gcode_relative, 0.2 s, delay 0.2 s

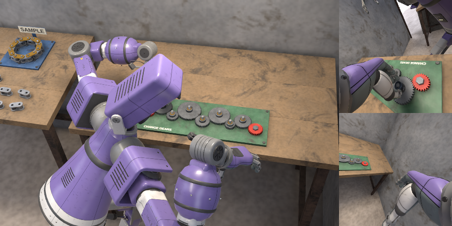R 320 -364 307, 0 0 -100, 100 0 0, 96, tips 15 -12 123, 21 106 124, 4 106 125, -13 107 122. L 359 225 61, 0 -1 -100, -11 99 -1, 25, tips 15 -27 124, 24 -67 125, 6 -67 125, -10 -41 66. Base. Camera -134 -956 1390, 27 61 -74, 88 -47 -6

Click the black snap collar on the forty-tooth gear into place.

T2 G91 G1 X0.0 Y0.0 Z-0.7 A0.0 B0.0 C0.0 S25.6
